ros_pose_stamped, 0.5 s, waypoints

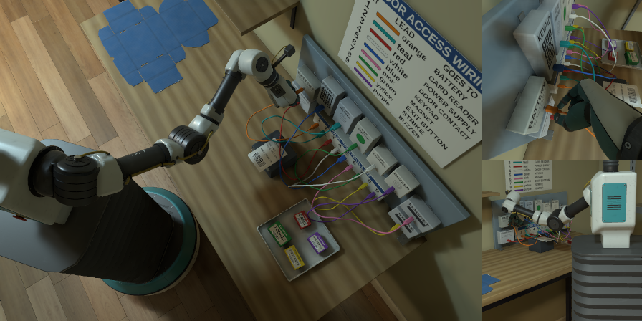R 547 -601 160, 55 -23 -80, -69 -67 -28, 2, tips 15 34 124, 16 59 125, 6 44 72, -10 41 64, -22 39 58. Base. Camera -108 -664 1216, 33 15 -93, 29 -95 -5
pose: {position: {x: 0.5470, y: -0.6006, z: 0.1600}, orientation: {x: -0.857, y: 0.406, z: -0.315, w: 0.015}}
gripper: {position: 0.0024}
thumb: {thumb_x: 0.0148, thumb_y: 0.0342, thumb_z: 0.1243}
index: {index_x: 0.0157, index_y: 0.0591, index_z: 0.1252}
middle: {middle_x: 0.0064, middle_y: 0.0439, middle_z: 0.0722}
ring: {ring_x: -0.0102, ring_y: 0.0409, ring_z: 0.0638}
little: {little_x: -0.0216, little_y: 0.0393, little_z: 0.0579}
base: {forward: 0.0000, left: 0.0000, turn_left: 0.000}

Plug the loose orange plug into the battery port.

pose: {position: {x: 0.5451, y: -0.5992, z: 0.1593}, orientation: {x: -0.859, y: 0.403, z: -0.315, w: 0.016}}
gripper: {position: 0.0000}
thumb: {thumb_x: 0.0154, thumb_y: 0.0369, thumb_z: 0.1242}
index: {index_x: 0.0156, index_y: 0.0571, index_z: 0.1251}
middle: {middle_x: 0.0062, middle_y: 0.0439, middle_z: 0.0718}
ring: {ring_x: -0.0102, ring_y: 0.0410, ring_z: 0.0633}
little: {little_x: -0.0211, little_y: 0.0393, little_z: 0.0576}
base: {forward: 0.0001, left: 0.0000, turn_left: 0.000}
